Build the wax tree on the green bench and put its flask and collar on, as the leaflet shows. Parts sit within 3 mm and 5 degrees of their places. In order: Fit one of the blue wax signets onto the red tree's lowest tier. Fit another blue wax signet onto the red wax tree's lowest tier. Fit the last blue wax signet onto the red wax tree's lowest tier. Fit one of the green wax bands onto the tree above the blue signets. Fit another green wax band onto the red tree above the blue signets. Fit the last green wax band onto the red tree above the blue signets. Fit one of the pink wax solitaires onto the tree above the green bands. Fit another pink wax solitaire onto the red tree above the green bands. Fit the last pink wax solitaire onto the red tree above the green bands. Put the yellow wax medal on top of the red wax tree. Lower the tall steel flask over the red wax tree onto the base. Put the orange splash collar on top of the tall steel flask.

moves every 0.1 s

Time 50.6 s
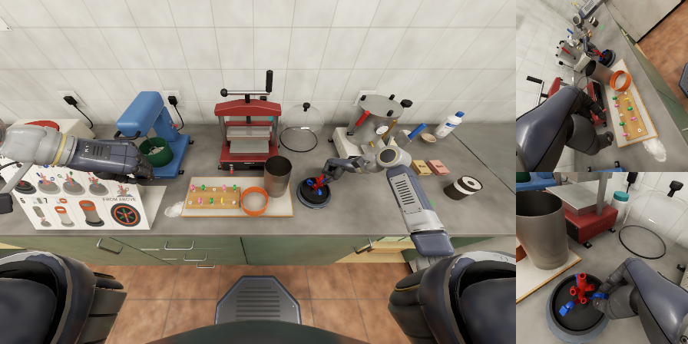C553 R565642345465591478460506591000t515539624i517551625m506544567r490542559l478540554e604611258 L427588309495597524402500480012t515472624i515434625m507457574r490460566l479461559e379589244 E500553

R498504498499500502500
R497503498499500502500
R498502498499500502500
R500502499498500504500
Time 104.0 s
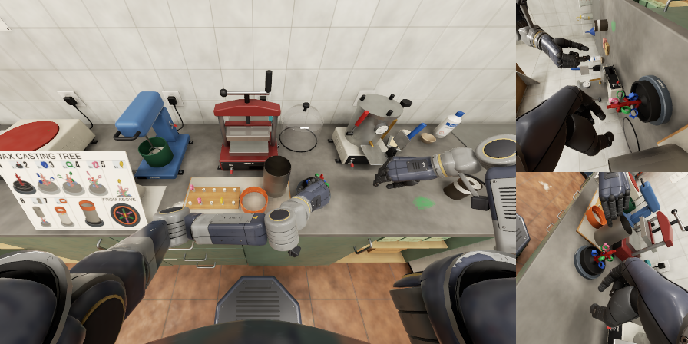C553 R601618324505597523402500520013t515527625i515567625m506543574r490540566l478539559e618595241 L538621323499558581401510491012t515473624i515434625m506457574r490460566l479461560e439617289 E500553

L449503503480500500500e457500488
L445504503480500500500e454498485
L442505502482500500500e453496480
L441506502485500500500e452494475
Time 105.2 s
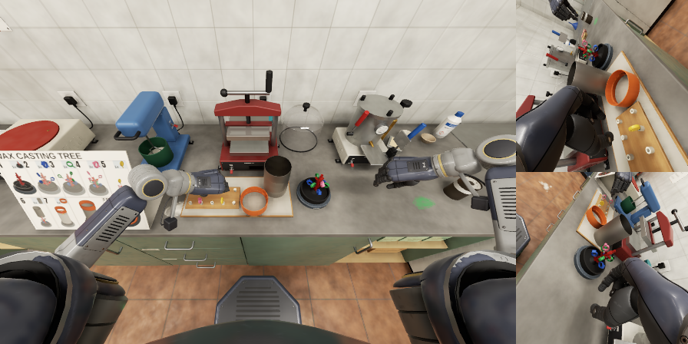C553 R602618324505597523402500520013t515527625i515567625m506543574r490540566l478539559e618595241 L463630325500591541401506487012t515473624i515434625m506457574r490460566l479461560e388605248 E500553

L457506501495500500500
L465507501496500500500
L473513501497500501500
L480518500498500501500
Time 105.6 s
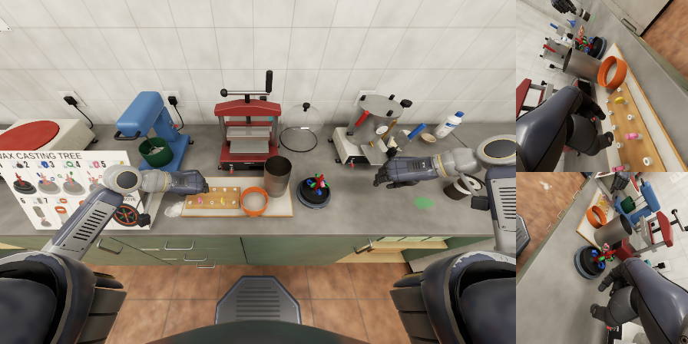C553 R602618324505597523402500520013t515527625i515567625m506543574r490540566l478539559e618595241 L447634326500593536401505487012t515473624i515434625m506457574r490460566l479461560e386603241 E500553

L489519499e502503494
L495517499499500500500e502503496
L499510499
hold
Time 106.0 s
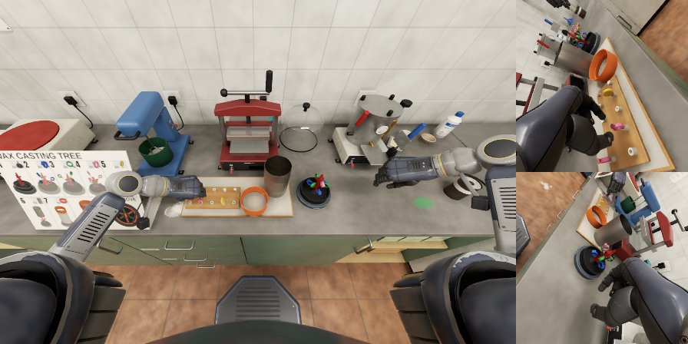C553 R602618324505597523402500520013t515527625i515567625m506543574r490540566l478539559e618595241 L444641326500594534401505487012t515473624i515434625m506457574r490460566l479461560e388605239 E500553

hold
hold
hold
L500504500t500498500i500502500
L500509500t500496499i501505499m500500499r500500499l500500499
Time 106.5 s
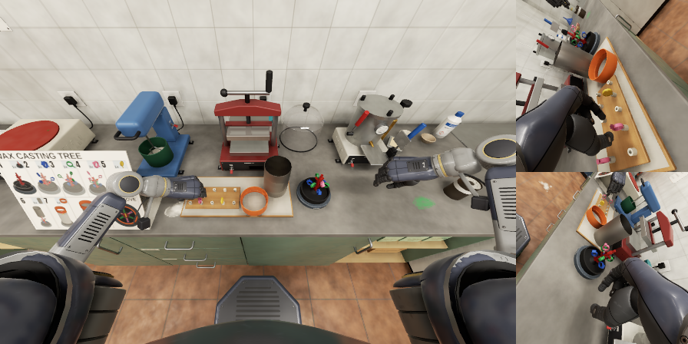C553 R602618324505597523402500520013t515527625i515567625m506543574r490540566l478539559e618595241 L444642326500594534401505487012t515472624i515434625m506457574r490460566l479461560e388605239 E500553

L500512500t500498500i500502500m500500501r499500500l500501500
L499513500t500497499i500503499m500499500r500500499l500500499
L499513499t500500501i500499501m500500501r500500501l500500501
L500510499t500498500i500503500m500500499r500500499l500499500
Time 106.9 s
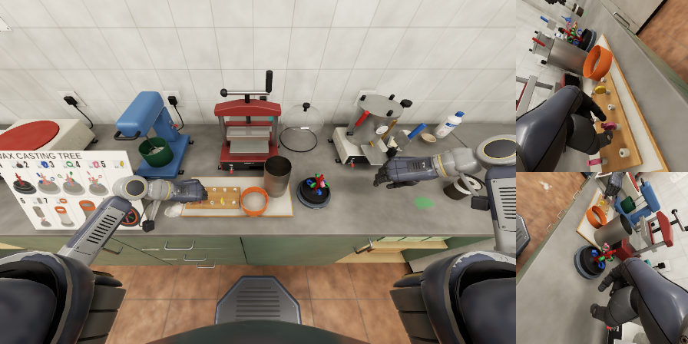C553 R602618324505597523402500520013t515527625i515567625m506543574r490540566l478539559e618595241 L444647326500594534401505487007t515469624i515437625m506456574r490460566l479461559e390607238 E500553

L500506499t500497499i500504499m500500497r500500497l500499498
Lt500501500i500499500m499500500r500500501l501500500
Lm500500501r500500501l500501501
Lm500500502l500500501
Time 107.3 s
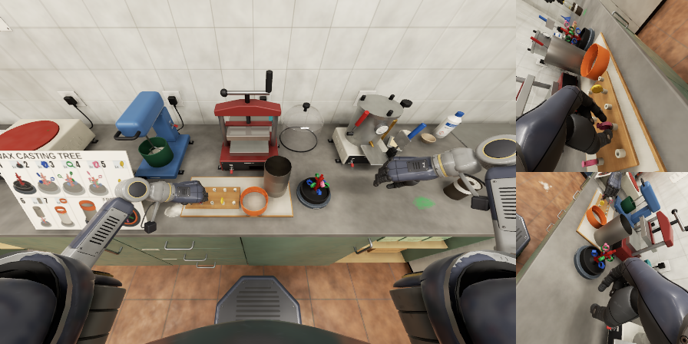C553 R602618324505597523402500520013t515527625i515567625m506543574r490540566l478539559e618595241 L444649326500594534401505487007t515469624i516438625m506457574r490460566l479461559e390608237 E500553

Lt500497500i500503500
Lt500496500i500505500
Lt500496500i500505500
Lt500496500i501505500l500501500
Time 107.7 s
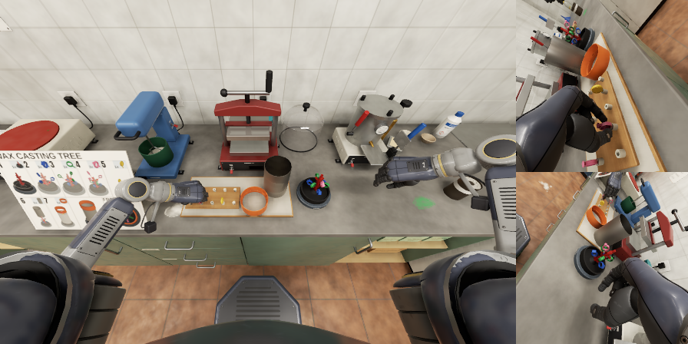C553 R602618324505597523402500520013t515527625i515567625m506543574r490540566l478539559e618595241 L444649326500594534401505487003t515466624i516441626m506456574r490460566l478460559e390608237 E500553

Li501505500
Lt500497500i501505500
Lt499497500i500505500
Lt499497500
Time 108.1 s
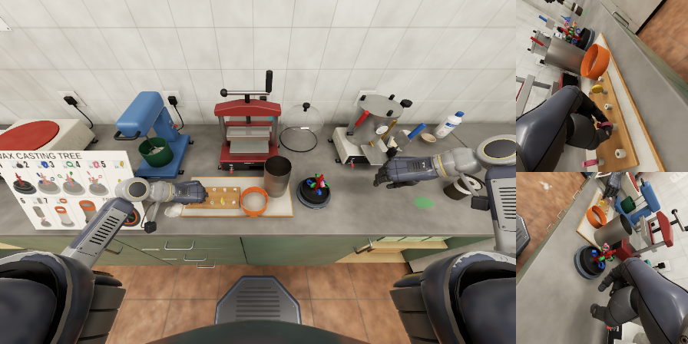C553 R602618324505597523402500520013t515527625i515567625m506543574r490540566l478539559e618595241 L444649326500594534401505487000t515463624i517446626m506456574r490460566l478461559e390608237 E500553

L499499499t500496500
L499496499t500496500
L499492499t500499500i500503499
L500489499t501496498i502508497m500500498r500500499l501499499
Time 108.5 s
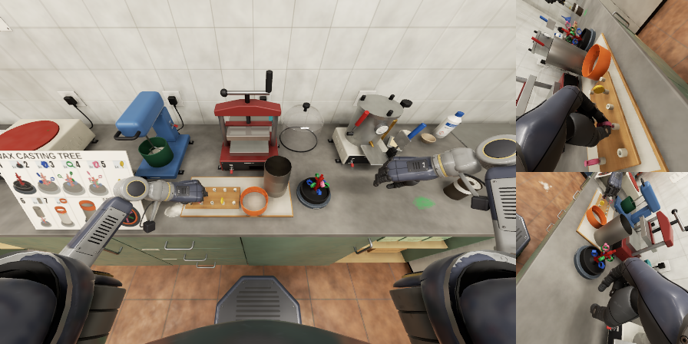C553 R602618324505597523402500520013t515527625i515567625m506543574r490540566l478539559e618595241 L444647326500594534401505487000t515461625i516447626m506456574r490460566l478461559e390607238 E500553

L500486499m500500497r500500497l501499498
L501479500t501494498i501507498m500500497l501499497
L504473500500499500500m500500497r500500497e491488510
L511471501499498500500m500500497r500500497l500500498
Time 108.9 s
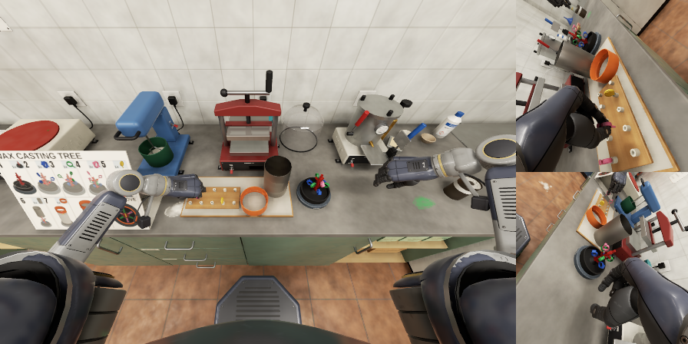C553 R602618324505597523402500520013t515527625i515567625m506543574r490540566l478539559e618595241 L445638327500594534401505486000t515461624i517450625m506456571r490460563l479460556e387604240 E500553

L520471503498497499500m500500497l500500498
L529476506497496498500m500500497r500499498
L536480507497495498500l500499499
L545481509496494497500e505492545
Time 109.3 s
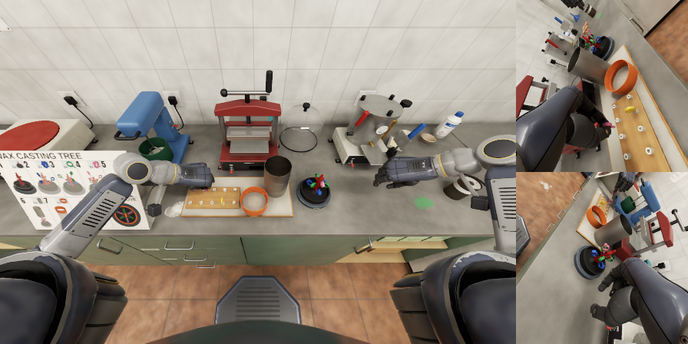C553 R602618324505597523402500520013t515527625i515567625m506543574r490540566l478539559e618595241 L457628329500595530402506480000t515462624i517450625m506456567r490459560l479460554e386601253 E500553

L551480510495493497500e510490553
L554479511495492497500e517490557
L555478511495492496500e523488557
L556477511495492496500e530486556
